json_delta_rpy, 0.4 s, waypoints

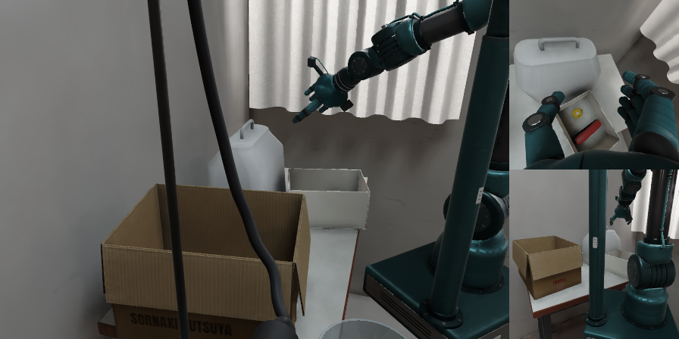R 505 153 360, 76 18 -63, 43 -86 28, 92, tips 0 -59 145, 35 50 147, 12 50 147, -12 50 147, -35 50 147. Camera -515 855 694, 82 -42 -40, -46 -89 -1

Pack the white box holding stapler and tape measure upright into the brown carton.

{"arm": {"position": {"x": -35.5, "y": -9.7, "z": -48.9}, "rotation": {"roll": -8.9, "pitch": 13.2, "yaw": 5.6}, "grip": 0.49, "thumb": {"thumb_x": 0.0, "thumb_y": 13.6, "thumb_z": -0.5}, "index": {"index_x": 0.0, "index_y": -18.7, "index_z": -0.2}, "middle": {"middle_x": 0.0, "middle_y": -18.7, "middle_z": -0.2}, "ring": {"ring_x": 0.0, "ring_y": -18.7, "ring_z": -0.2}, "little": {"little_x": 0.0, "little_y": -18.7, "little_z": -0.2}}}
